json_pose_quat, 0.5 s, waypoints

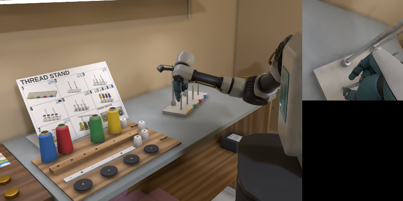R 437 -604 86, 0 0 -100, 34 -94 0, 8, tips 15 30 125, 16 64 126, 7 43 74, -10 40 66, -21 39 60. Base. Camera 192 614 523, 28 -90 -34, -96 -28 -5
{"arm": {"position": [0.437, -0.604, 0.086], "rotation": [0.002, -0.985, -0.174, 0.001], "gripper": 0.008, "thumb": [0.015, 0.030, 0.125], "index": [0.016, 0.064, 0.126], "middle": [0.007, 0.043, 0.074], "ring": [-0.010, 0.040, 0.066], "little": [-0.021, 0.039, 0.060]}, "base": [0.000, 0.000, 0.000]}

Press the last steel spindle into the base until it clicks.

{"arm": {"position": [0.438, -0.596, 0.065], "rotation": [0.002, -0.985, -0.175, 0.001], "index": [0.015, 0.064, 0.126], "ring": [-0.010, 0.041, 0.066], "little": [-0.021, 0.039, 0.059]}}
